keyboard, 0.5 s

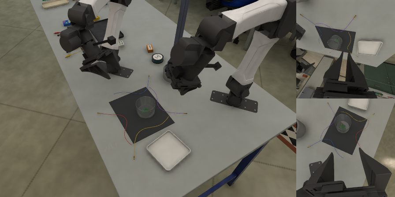R -145 543 624, 42 83 -37, -43 -17 -88, 75. L 114 530 502, -41 91 4, 33 19 -93, 14. Camera 697, -1 75 66, 100 1 0

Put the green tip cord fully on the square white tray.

L> a51 f12 w6 k5 e32 l7
